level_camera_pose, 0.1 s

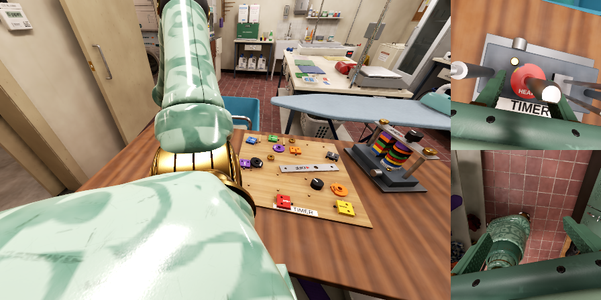R 389 301 -323, 0 100 0, 12 0 -99, 110. L -177 394 647, 10 90 42, 97 0 -23, 60. Base. Head 83 38. Camera 475, 0 62 78, 100 0 0
R597575169500600500512500401110 L456598412510590542597500477060 B500500500 E500500

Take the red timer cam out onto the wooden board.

L456598412510590542597501477047
